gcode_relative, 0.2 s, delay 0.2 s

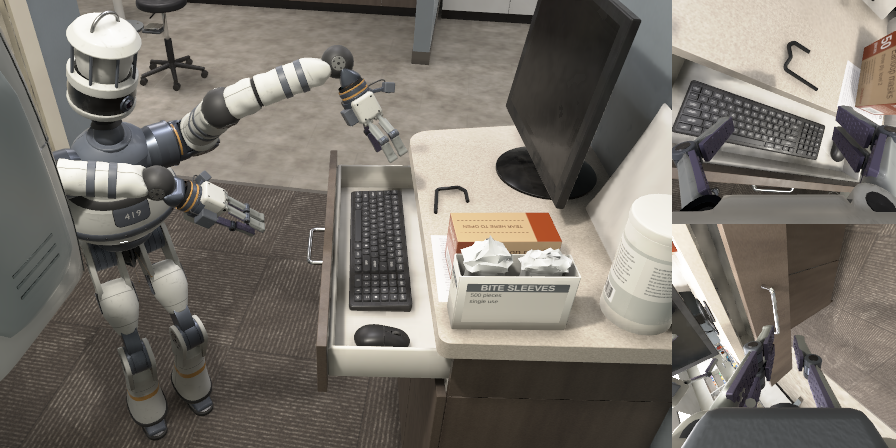R 431 166 132, 21 74 -64, -46 -50 -73, 25. L 494 487 238, 46 29 -84, 88 -30 38, 117. Camera 1421 -287 949, -66 45 -60, 56 83 0

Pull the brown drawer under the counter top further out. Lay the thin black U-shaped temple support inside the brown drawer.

T1 G91 G1 X10.2 Y20.8 Z-14.2 A-0.6 B-2.7 C-0.4 S24.9
T2 G91 G1 X28.9 Y17.0 Z-9.7 A8.6 B2.6 C-6.3 S117.0
